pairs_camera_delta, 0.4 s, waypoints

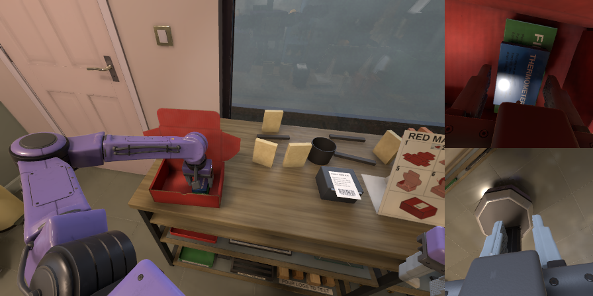R 365 242 343, 0 74 67, 81 40 -44, 36. L -83 131 720, 2 65 76, 99 7 -8, 70. Base. Head 36 42. Camera 1401, 0 -74 -67

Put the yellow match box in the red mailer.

R: position x=+0 y=+0 z=+0 | L: position x=+3 y=-35 z=-35 rotation rx=-0.3 ry=+0.9 rz=+1.2
